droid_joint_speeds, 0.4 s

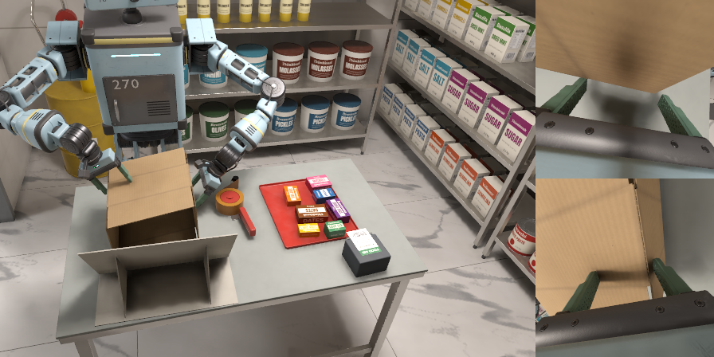R joints 84 38 -82 95 -88 68 -125, 481 -101 207, 2 43 -90, -1 -90 -43, 83. L joints 77 51 -104 99 107 -34 -59, 400 157 60, 2 -63 -78, -100 -3 1, 110. Torso joints 510. Base. Camera 1660 59 1124, -75 23 -61, 24 97 6

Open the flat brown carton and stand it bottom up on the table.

[-0.06, -0.56, -0.11, -0.32, -0.21, -0.14, 0.25, 0.27, -0.64, 0.35, 0.79, -0.38, 1.34, -0.61, -1.62, 0.00, 0.000, 0.000, 0.000, 0.000]
